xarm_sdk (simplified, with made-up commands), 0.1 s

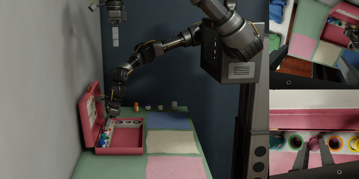R 659 -40 67, 34 5 -94, 14 -99 -1, 23. L 587 237 557, 0 0 -100, 0 -100 0, 110. Camera 575 1427 723, -5 -95 -30, -100 6 -2
right.set_servo_cartesian([658.9, -39.8, 66.9, -179.5, -20.0, 7.7])
right.set_gripper_position(176)
left.set_servo_cartesian([587.3, 236.5, 556.7, -180.0, 0.0, 0.0])
left.set_gripper_position(850)

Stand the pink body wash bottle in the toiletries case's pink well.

right.set_servo_cartesian([659.1, -39.7, 66.7, -179.5, -20.0, 7.7])
right.set_gripper_position(261)
left.set_servo_cartesian([587.2, 236.5, 556.7, -180.0, 0.0, 0.0])
